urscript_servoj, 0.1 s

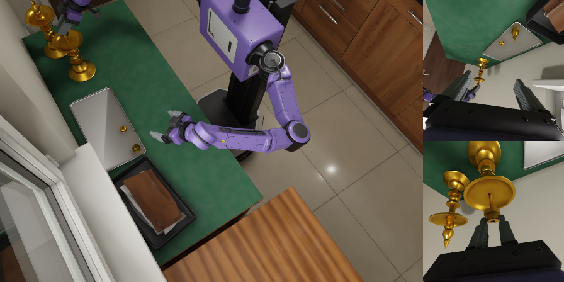R joints 129 54 60 90 60 76 -151, 659 -353 280, 62 -15 -77, 24 97 0, 26. L joints 78 73 115 105 -35 -72 -23, 534 215 259, 29 -76 -58, 93 36 0, 93. Torso joints 694. Base. Camera 752 721 1335, -28 -30 -91, -83 56 7
servoj([2.2444, 0.9498, 1.0432, 1.5763, 1.0524, 1.3327, -2.6346]) # right
rq_move(185) # right
servoj([1.3636, 1.2759, 2.0072, 1.8323, -0.6103, -1.2540, -0.3980]) # left
rq_move(2) # left
set_torso([0.694])
set_base([0.000, 0.000, 0.0000])

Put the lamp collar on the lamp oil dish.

servoj([2.2363, 0.9550, 1.0397, 1.5856, 1.0450, 1.3205, -2.6214]) # right
rq_move(215) # right
servoj([1.3635, 1.2768, 2.0074, 1.8333, -0.6101, -1.2537, -0.3983]) # left
set_base([0.000, 0.000, 0.0001])
